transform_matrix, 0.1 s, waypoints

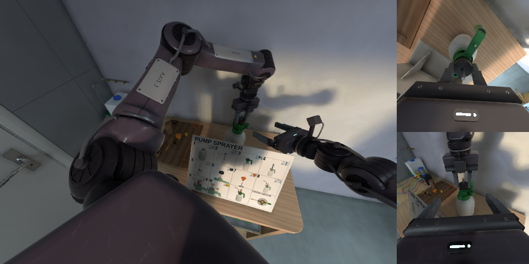R 553 144 321, 25 89 -38, 96 -27 0, 110. L 594 284 254, -1 -4 -100, 93 -38 0, 41. Base. Head 48 48. Camera 107 59 712, 44 50 -75, 75 -67 0
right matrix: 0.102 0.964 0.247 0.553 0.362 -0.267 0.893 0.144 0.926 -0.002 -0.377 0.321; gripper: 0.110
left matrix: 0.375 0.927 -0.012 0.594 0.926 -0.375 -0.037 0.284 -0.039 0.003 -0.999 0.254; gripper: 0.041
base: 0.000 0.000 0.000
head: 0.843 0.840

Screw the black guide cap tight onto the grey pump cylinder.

right matrix: 0.115 0.962 0.247 0.554 0.353 -0.272 0.895 0.145 0.928 -0.016 -0.371 0.320
left matrix: 0.891 0.453 -0.036 0.593 0.452 -0.892 -0.022 0.284 -0.042 0.003 -0.999 0.246; gripper: 0.035
head: 0.840 0.839
